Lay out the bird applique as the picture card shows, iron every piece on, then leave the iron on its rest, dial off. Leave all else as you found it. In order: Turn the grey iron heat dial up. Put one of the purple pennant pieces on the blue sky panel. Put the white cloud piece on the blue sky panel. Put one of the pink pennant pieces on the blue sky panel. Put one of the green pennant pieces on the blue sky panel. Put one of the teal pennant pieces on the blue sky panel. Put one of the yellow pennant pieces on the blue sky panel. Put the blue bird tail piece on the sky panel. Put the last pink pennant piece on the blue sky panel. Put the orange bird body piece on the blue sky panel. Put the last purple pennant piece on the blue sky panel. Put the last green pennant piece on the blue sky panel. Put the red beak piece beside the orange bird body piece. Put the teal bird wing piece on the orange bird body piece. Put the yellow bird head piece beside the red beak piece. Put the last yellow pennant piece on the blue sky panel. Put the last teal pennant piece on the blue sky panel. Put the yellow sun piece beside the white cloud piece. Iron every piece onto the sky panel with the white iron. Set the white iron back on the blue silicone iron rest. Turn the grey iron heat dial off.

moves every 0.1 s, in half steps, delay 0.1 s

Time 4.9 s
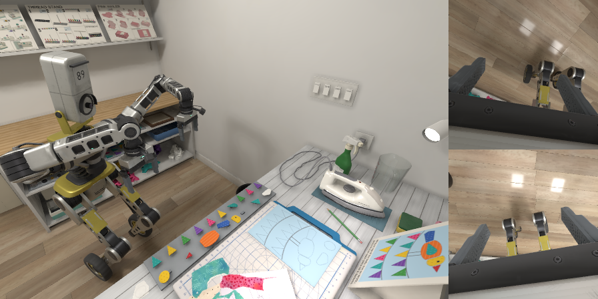C533 R424636398500600500454500411110e359592368 L450644499500600500454500411110e407591557

hold
R500498500 L500498500
R500490500e500490500 L500490500e500490500
R500480500e500480500 L500480500e500480500
R500472500e500470500 L500472500e500470500
R500464500e500464500 L500464500e500464500
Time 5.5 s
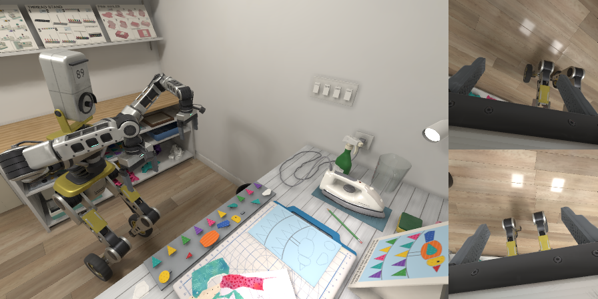C533 R423633398500600500454500411110e359590368 L450642499500600500454500411110e407589557

R500456500e500458502 L500456500e500458500
R500448500e500456502 L500448500e498456498
R500454500e500458502 L500452500e498458498
R500460500e500462500 L500460500e500460500
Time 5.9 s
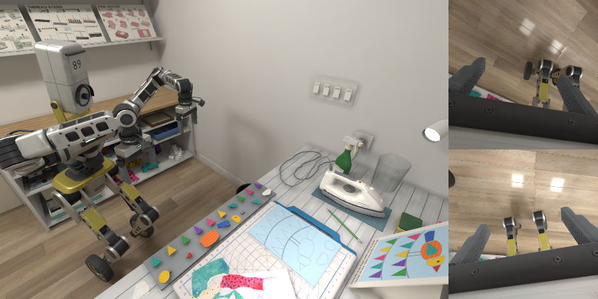C533 R424623398500600500454500411110e359581368 L450632499500600500454500411110e407580557

R500462500e500462500 L500462500e500460500
R500464500e500462500 L500464500e500462500
R500462500e500462500 L500462500e500462500
R500462500e500462500 L500462500e500462500
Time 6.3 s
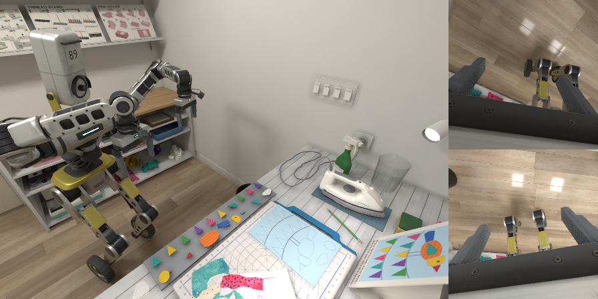C533 R424615398500600500454500411110e359573368 L450623499500600500454500411110e407571557

R500464500e500462500 L500464500e500462500
R500464500e500462498 L500466500e500464500
R500460500e500460500 L500460500e500462500
R500460500e500462500 L500460500e500462500
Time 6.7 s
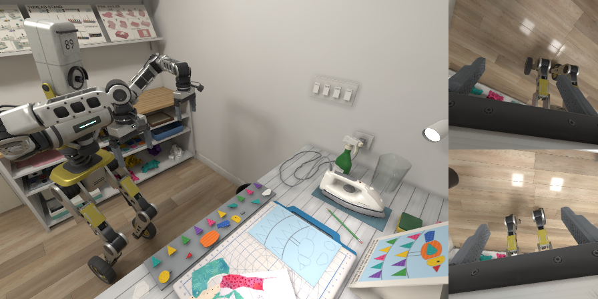C533 R424606398500600500454500411110e359564368 L450615499500600500454500411110e407563557

R500462500e500462500 L500462500e500462500
R500462500e500462500 L500462500e500462500
R500462500e500462500 L500464500e500462500
R500462500e500462500 L500462500e500462500
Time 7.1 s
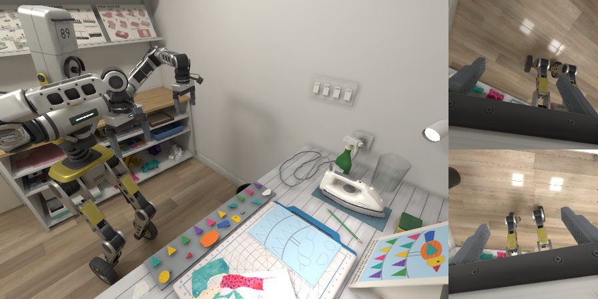C533 R424597398500600500454500411110e359555369 L450606499500600500454500411110e407554557

R500464500e500462498 L500464500e500462500
R500462500e500460500 L500460500e500460500
R500460500e500460500 L500460500e500460500
R500460500e500460500 L500460500e500460500
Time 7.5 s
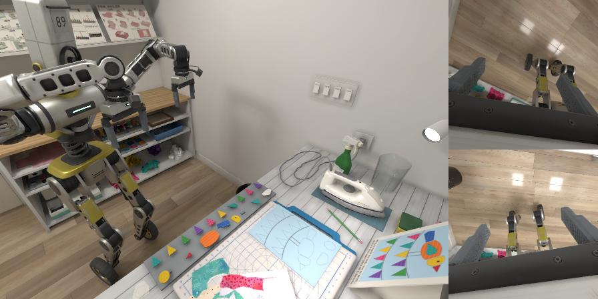C533 R424588398500600500454500411110e359544368 L450596499500600500454500411110e407543557

R500462500e500460500 L500462500e500460500
R500462500e500462500 L500462500e500462500
R500464500e500464498 L500464500e500464500
R500470500e500464498 L500468500e502464502
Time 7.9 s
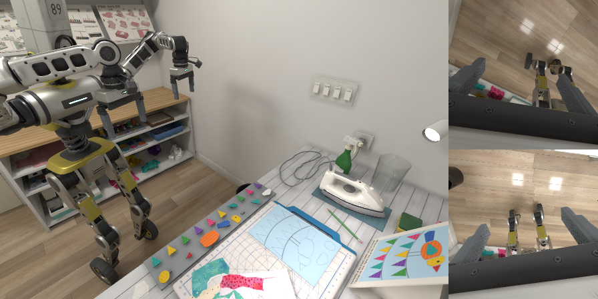C533 R424580398500600500454500411110e359538368 L450588499500600500454500411110e407537557

R500478500e501470496 L500478500e502470502
R500488500e500484498 L500490500e502484500
hold
hold
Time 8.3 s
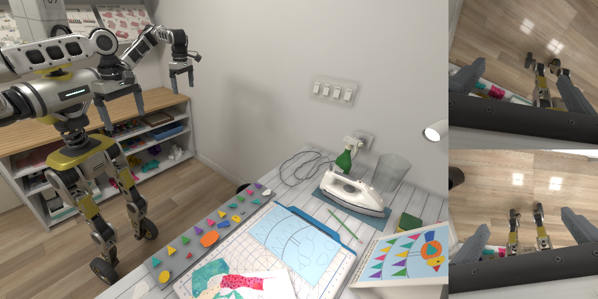C533 R423575398500600500454500411110e359532368 L450584499500600500454500411110e407531557

hold
hold
L500498500
B502500502
B509500507
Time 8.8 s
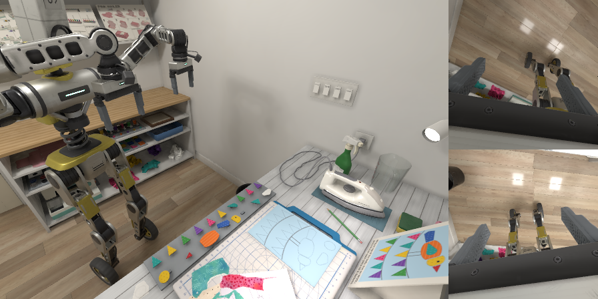C533 R423575398500600500454500411110e359532368 L450584499500600500454500411110e407531557

B519500515
B530501523
B539501530
R504502501 B548501537
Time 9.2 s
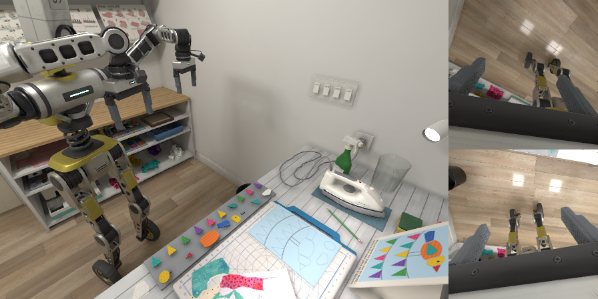C533 R433575399500600500458500409110e370532366 L455583501500600500457500409110e410531557

L502500502 B555502543
B560503547
B563503549
B564503551
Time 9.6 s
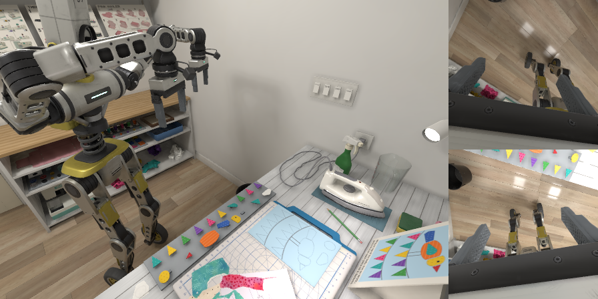C533 R463575403500600500469500405110e404532363 L472583507500600500469500405110e420531557

B565503552
R500498502 B563503550
B560503547
B555503543
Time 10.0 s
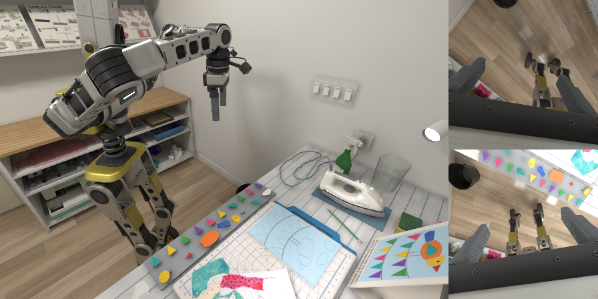C533 R498575414500600500485500401110e447532365 L490583518500600500485500401110e431531560

B549502539
B541501532
B531501525
B521500517
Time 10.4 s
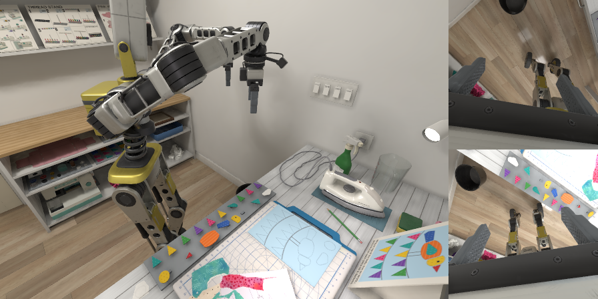C533 R526575428500600500498500400110e483532373 L504584530500600500498500400110e440531563

R496498497 L496498497 B511500509
hold
B500500501
B501500501
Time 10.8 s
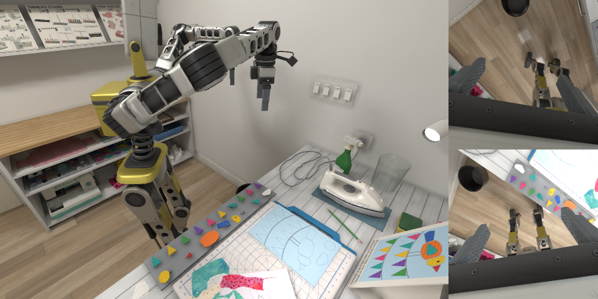C533 R530575430500600500500500400110e487532374 L507583532500600500500500400110e441531563

B503500502
B505500503
B505500504
B506500504
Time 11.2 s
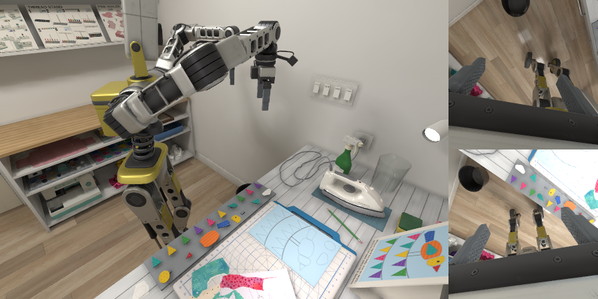C533 R531575431500600500501500400110e488532374 L507583532500600500501500400110e442531563

B506500505
B507500505
B508500506
B508500507
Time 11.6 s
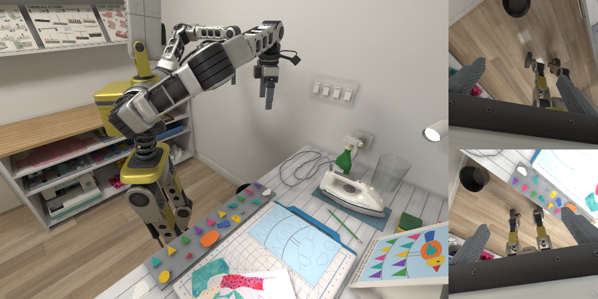C533 R534575433500600500503500400110e493532375 L508583534500600500503500400110e443531564

B508500507
B509500507
B510500507
B510500508
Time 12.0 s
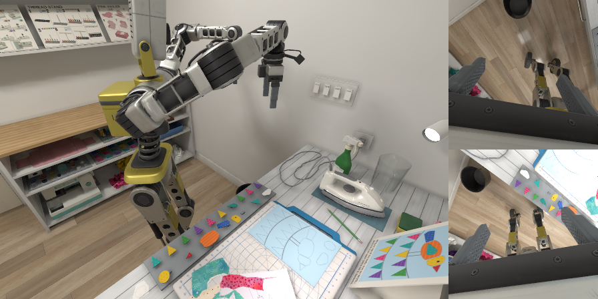C533 R539575436500600500505500400110e499532377 L510583536500600500505500400110e444531565

B510500508
B510500508
B511500508
B511500508
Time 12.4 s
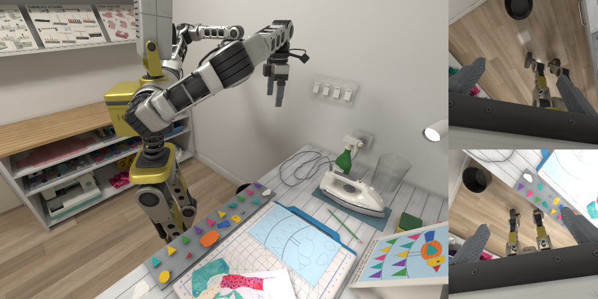C533 R543575438500600500507500400110e504532379 L512583538500600500507500400110e446531565

B510500508
B510500508
B510500508
B510500508
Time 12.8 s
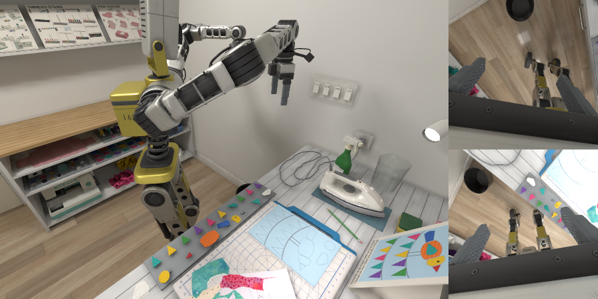C533 R548575442500600500510500400110e510532381 L515583541500600500510500400110e447531566

B510500508
B509500507
B508500507
L500500500 B508500506
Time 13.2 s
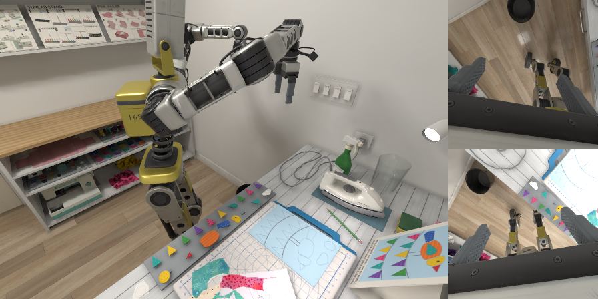C533 R552575445500600500512500401110e516532384 L517583543500600500512500401110e449531567

B508500506
B507500505
B505500504
B505500504
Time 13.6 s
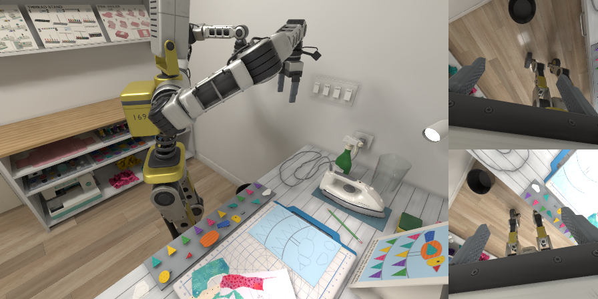C533 R556575448500600500514500401110e520532386 L519583545500600500514500401110e450531568

B504500504
B503500503
B502500502
B502500501
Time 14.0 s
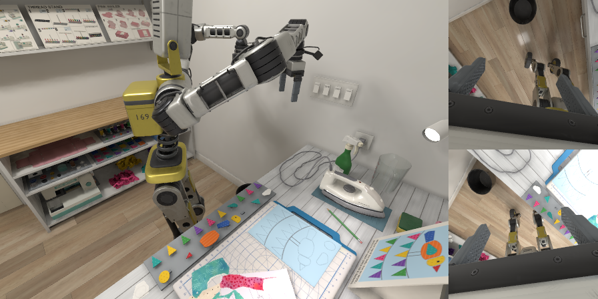C533 R558575449500600500515500401110e523532387 L519583546500600500515500401110e450531568

hold
hold
hold
hold
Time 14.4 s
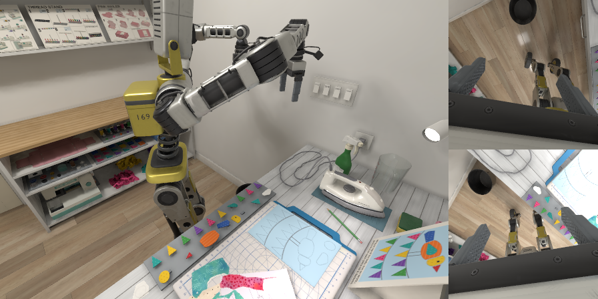C533 R558575449500600500515500401110e523532387 L520583546500600500515500401110e451531568

hold
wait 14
B500500497
B500500490
B500500483
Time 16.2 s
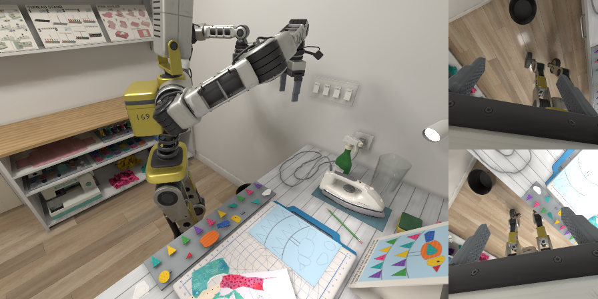C533 R558575449500600500514500401110e523532386 L520583546500600500514500401110e452531568

B500500476
R500500498 B500500469
L500500498 B500500462
B500500455
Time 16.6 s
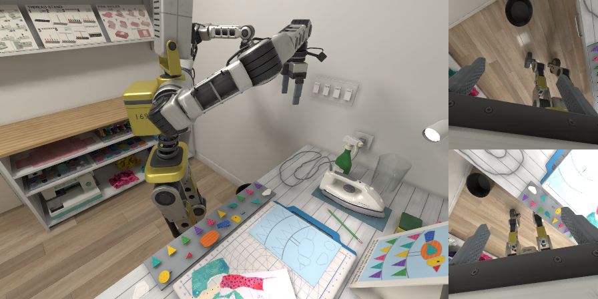C533 R557575439500600500506500400110e516532378 L528583539500600500506500400110e463531566

L502500498 B500500449
B500500444
B500500439
R500500498 B500500435
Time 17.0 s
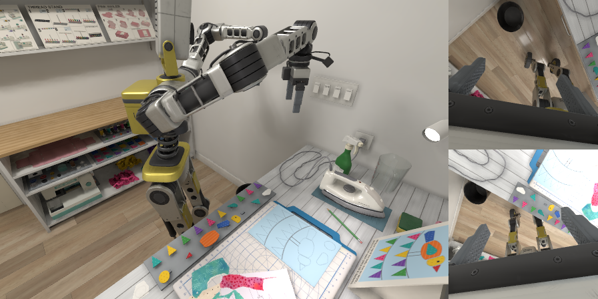C533 R555575422500600500492500400110e507532369 L540583525500600500492500400110e478530562

B500500431
B500500427
R498500500 B500500423
B500500421
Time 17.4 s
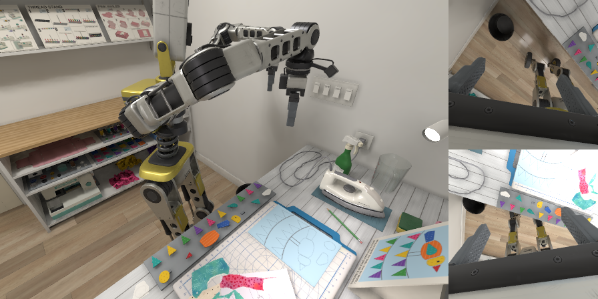C533 R547575398500600500471500404110e489532356 L554583502500600500471500404110e501530551

B500500420
B500500419
B500500418
B500500418
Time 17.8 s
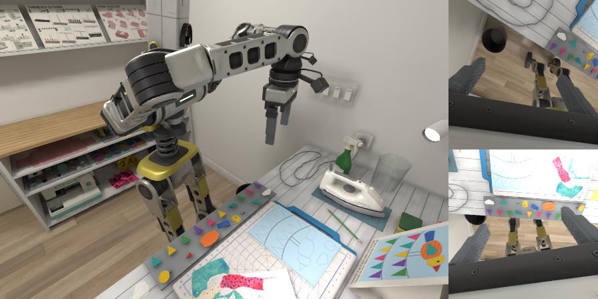C533 R531575373500600500448500414110e464532347 L564583472500600500448500414110e525530533

B500500419
B500500421
B500500423
B500500426
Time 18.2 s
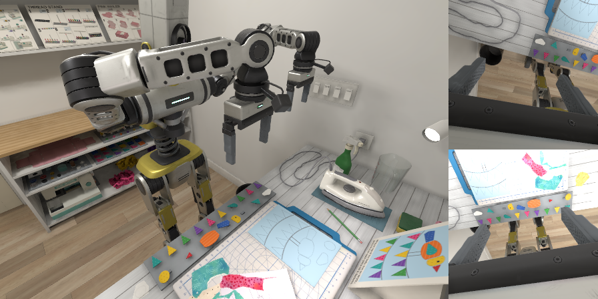C533 R509575352500600500428500430110e438532344 L566583440500600500428500430110e543530509

B500500430
B500500434
B500500438
B500500443
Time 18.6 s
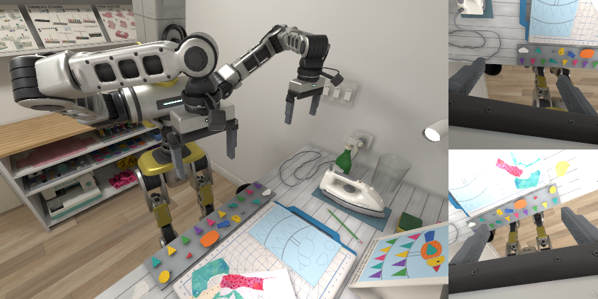C533 R483575338500600500414500450110e410532348 L560583410500600500414500450110e555530479

R502500500 B500500449
B500500455
B500500461
B500500468
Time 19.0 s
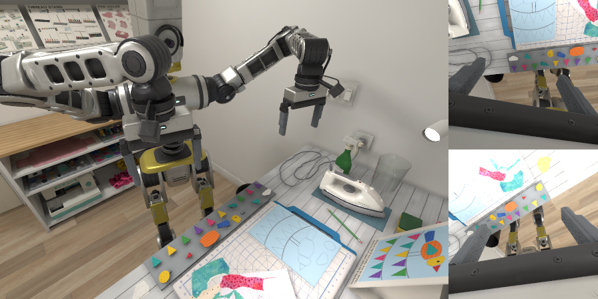C533 R468575333500600500408500462110e399532352 L553583393500600500408500462110e558530465

L500500502 B500500475
B500500482
R502500500 L502500502 B500500489
hold
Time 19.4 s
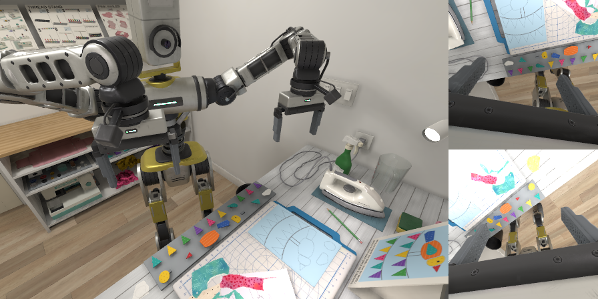C533 R458575331500600500405500470110e392532356 L548583384500600500405500470110e559531456

hold
hold
hold
R497500504 L502502500500500500460
